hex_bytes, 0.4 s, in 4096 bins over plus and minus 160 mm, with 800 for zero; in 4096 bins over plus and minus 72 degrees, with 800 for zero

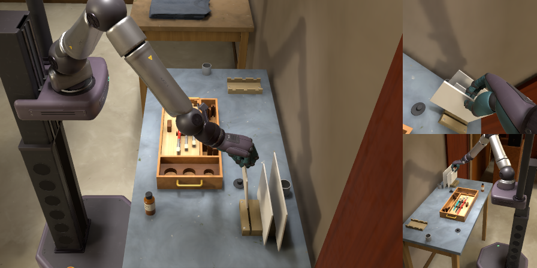R 147 909 878, 25 97 -1, 97 -25 0, 1, tips 15 39 124, 23 55 125, 6 55 124, -10 43 55, -22 42 51. Base. Camera 1108, 1 67 74, 100 -2 0

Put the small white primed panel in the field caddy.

CF965675A83F7ED80BFFF800800800800800800800800800800800800800800800800800800
